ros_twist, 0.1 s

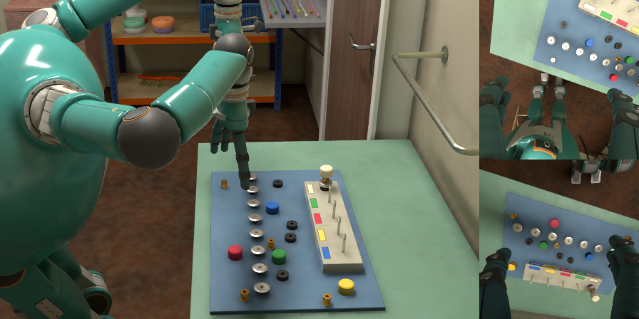R 356 -315 238, -1 3 -100, -3 100 3, 126, tips 0 -75 146, 12 74 147, -12 74 147. L 434 -72 314, 0 0 -100, 0 -100 0, 126, tips 0 75 145, 12 -74 147, -12 -74 147. Base. Camera -6 -1393 880, 29 82 -49, 94 -33 0

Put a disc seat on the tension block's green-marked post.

right_twist: {linear: {x: 0.015, y: -0.009, z: 0.001}, angular: {x: -0.12, y: 0.06, z: -0.07}}
right_gripper: {position: 0.126}
right_thumb: {thumb_x: 0.000, thumb_y: 0.000, thumb_z: 0.000}
right_index: {index_x: 0.000, index_y: 0.000, index_z: 0.000}
right_middle: {middle_x: 0.000, middle_y: 0.000, middle_z: 0.000}
left_twist: {linear: {x: 0.000, y: 0.000, z: 0.000}, angular: {x: 0.00, y: 0.00, z: 0.00}}
left_gripper: {position: 0.126}
left_thumb: {thumb_x: 0.000, thumb_y: 0.000, thumb_z: 0.000}
left_index: {index_x: 0.000, index_y: 0.000, index_z: 0.000}
left_middle: {middle_x: 0.000, middle_y: 0.000, middle_z: 0.000}
cmd_vel: {linear: {x: 0.000, y: 0.000}, angular: {z: 0.00}}
